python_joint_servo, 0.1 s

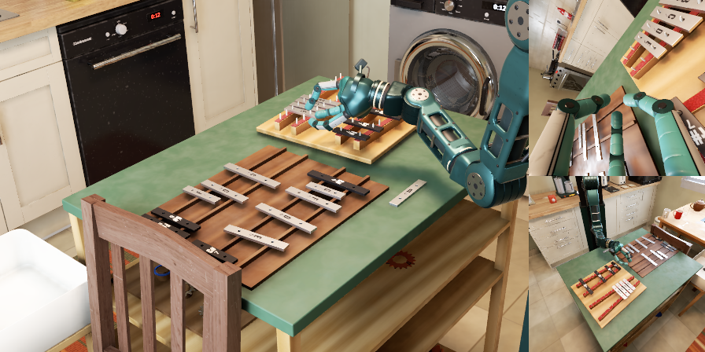R joints 2 7 103 83 -40 106, 599 134 104, 69 52 -50, -37 -34 -87, 24, tips 0 -20 152, 18 10 152, -17 10 152. Torso joints 646. Base. Camera -758 879 802, 80 -36 -48, -43 -90 -5
arm.servo_j([0.032, 0.115, 1.789, 1.448, -0.702, 1.841])
arm.gripper.move(0.024)
arm.move_thumb(0.000, -0.020, 0.152)
arm.move_index(0.018, 0.010, 0.152)
arm.move_middle(-0.017, 0.010, 0.152)
torso.move(0.646)
base.move(0.000, 0.000, 0.000)

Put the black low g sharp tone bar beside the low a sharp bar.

arm.servo_j([-0.159, 0.041, 1.815, 1.569, -0.468, 1.681])
arm.move_thumb(0.000, -0.021, 0.153)
arm.move_index(0.017, 0.010, 0.152)
arm.move_middle(-0.018, 0.009, 0.152)
